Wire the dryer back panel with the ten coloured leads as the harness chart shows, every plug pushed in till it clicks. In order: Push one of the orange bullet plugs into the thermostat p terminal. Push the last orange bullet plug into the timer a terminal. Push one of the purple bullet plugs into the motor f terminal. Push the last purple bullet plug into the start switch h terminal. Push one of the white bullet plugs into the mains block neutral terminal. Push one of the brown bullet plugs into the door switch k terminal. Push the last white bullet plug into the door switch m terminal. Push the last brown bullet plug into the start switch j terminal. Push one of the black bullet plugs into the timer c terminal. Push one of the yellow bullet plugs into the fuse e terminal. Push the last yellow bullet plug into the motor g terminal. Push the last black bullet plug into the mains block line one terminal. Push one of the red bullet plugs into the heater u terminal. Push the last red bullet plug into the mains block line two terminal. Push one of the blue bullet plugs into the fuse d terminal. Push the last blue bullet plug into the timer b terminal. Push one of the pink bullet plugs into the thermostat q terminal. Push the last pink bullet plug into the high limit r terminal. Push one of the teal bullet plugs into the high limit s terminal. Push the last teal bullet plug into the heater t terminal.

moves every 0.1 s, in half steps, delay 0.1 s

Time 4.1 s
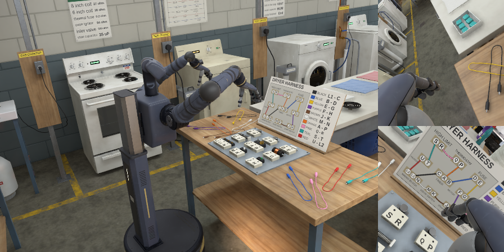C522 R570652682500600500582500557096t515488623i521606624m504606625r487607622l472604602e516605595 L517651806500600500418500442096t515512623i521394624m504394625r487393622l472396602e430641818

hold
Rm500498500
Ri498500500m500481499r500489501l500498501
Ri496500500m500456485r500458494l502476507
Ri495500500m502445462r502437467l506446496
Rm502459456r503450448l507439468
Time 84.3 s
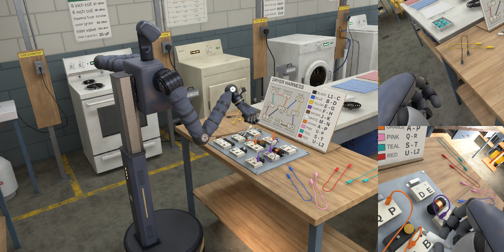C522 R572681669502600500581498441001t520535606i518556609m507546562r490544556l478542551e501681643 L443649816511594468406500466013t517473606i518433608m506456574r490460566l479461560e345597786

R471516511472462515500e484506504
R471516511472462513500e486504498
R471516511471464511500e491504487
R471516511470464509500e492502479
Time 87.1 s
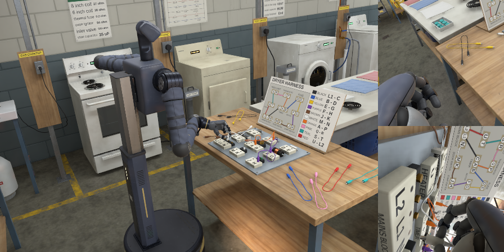C522 R542700676559546433577494563001t518534607i522555609m507546562r490544556l478542551e476682615 L443649816511594468406500466013t517473606i518433608m506456574r490460566l479461560e345597786

R506514498
R504510499
hold
hold
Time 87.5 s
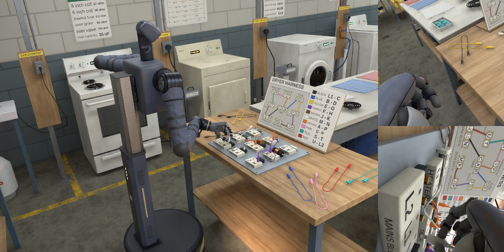C522 R544702676558545433577494563001t518535607i520555609m507546562r490544556l478542551e477682615 L443649816511594468406500466013t517473606i518433608m506456574r490460566l479461560e345597786

hold
hold
R496502498
R494502499
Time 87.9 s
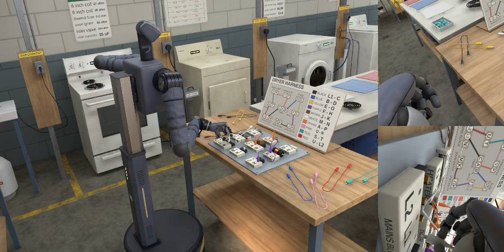C522 R544703676558546433577494563001t518535607i520555608m507546562r490544556l478542551e477682615 L443649816511594468406500466013t517473606i518433608m506456574r490460566l479461560e345597786

R494502499
R494502499
R496502498
R499504498
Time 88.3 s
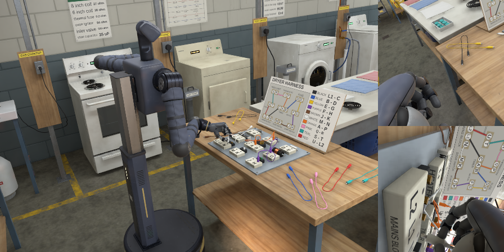C522 R542703676559545433577494563001t518535607i520555608m507546562r490544556l478542551e476682615 L443649816511594468406500466013t517473606i518433608m506456574r490460566l479461560e345597786

R500506500
R500508500
R500508500
R500508500
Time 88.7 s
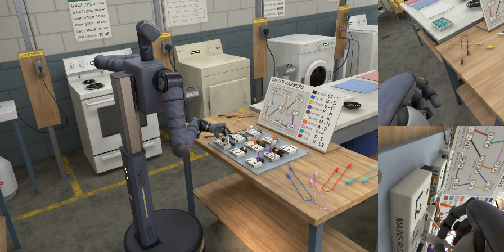C522 R542704676559545433577494563001t518535607i520555608m507546562r490544556l478542551e476682615 L443649816511594468406500466013t517473606i518433608m506456574r490460566l479461560e346597786

Rt503514492
Rt504517490i502485490
Rt504519489i502483489
Rt504521487i503481487
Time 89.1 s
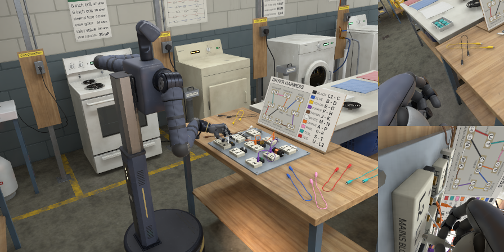C522 R542705676559546433577494563001t518535607i519555608m507546562r490544556l478542551e476682615 L443649816511594468406500466013t517473606i518433608m506456574r490460566l479461560e345597786

R500502500t505523484i505480485
Rt505525482i505478483
R498504504
R496506505
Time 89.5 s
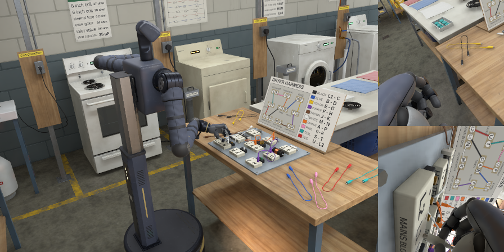C522 R542705676559545433577494563000t518535606i519555608m507546562r490544556l478542551e476682615 L443649816511594468406500466013t517473606i518433608m506456574r490460566l479461560e345597786

R496506505
R496508505
R496510505
R496512505
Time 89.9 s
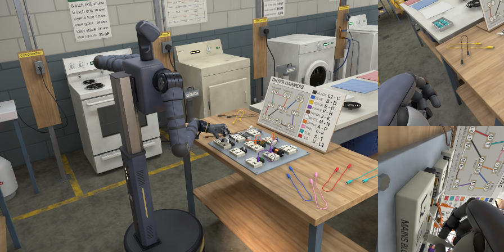C522 R542705676559545433577493563000t517535606i519555609m507546562r490544556l478542551e475682616 L443649816511594468406500466013t517473606i518433608m506456574r490460566l479461560e345597786

R498512504
R497512502
R497516502
R498518501
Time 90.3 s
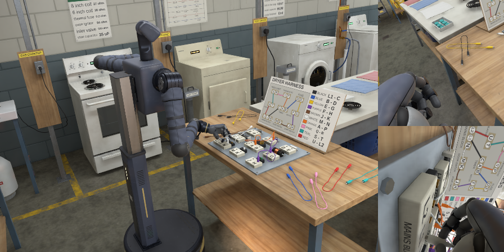C522 R541706676559545433577493563000t517536606i518556609m507546562r490544556l478542551e475682616 L443648816511594468406500466013t517473606i518433608m506456574r490460566l479461560e346597786

R497520500
R497516500
R497518500
R497520500t505524483i506477481
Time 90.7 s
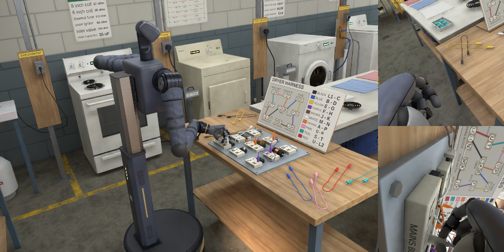C522 R541707676559545433577493563000t516536606i518556609m507546562r490544556l478542551e475682616 L443649816512594468406500466013t517473606i518433608m506456574r490460566l479461560e345597786

hold
hold
hold
R499512498t504518489i504481487
R499506498t502507497i502493496
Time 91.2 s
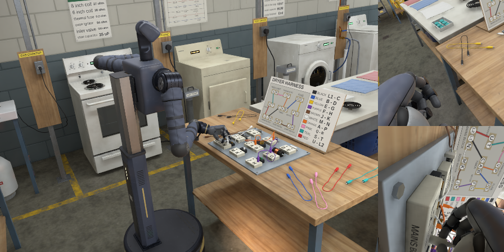C522 R541707677559545433577493563000t515536606i518556609m507546562r490544556l478542551e475683616 L443649816512594468406500466013t517473606i518433608m506456574r490460566l479461560e345597786

R499502498t500499500i500501500
R499500498t500498500i499502500
R499498498t500496500i499503500
Rt500495501i499503499
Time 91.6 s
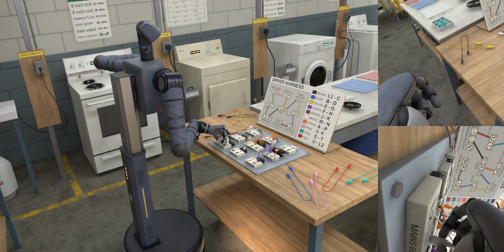C522 R541707677558546433577494563004t515534606i518559609m507546562r490544556l478542551e475683616 L443649816511594468406500466013t517473606i518433608m506456574r490460566l479461560e345597786

R500496500t501491500i499511499m500499505r500498503l500499504
R500494500t502495501i499509499m500499506r500499503l500499503
Rt502498500i500505499m500500506r500499505l501498506
Rm500500506r500499503l500499503
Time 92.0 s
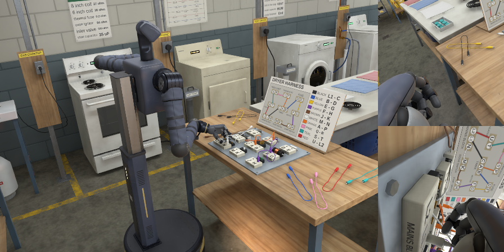C522 R541706677559546433577494563015t517527607i517568608m507545568r490542559l478540555e475683616 L443648816511594468406500466013t517473606i518433608m506456574r490460566l479461560e345597786

Ri500499500m499499505r500497504l500500503
Rm499499504r500498504l500500502
R500496500m500499502
R493478507
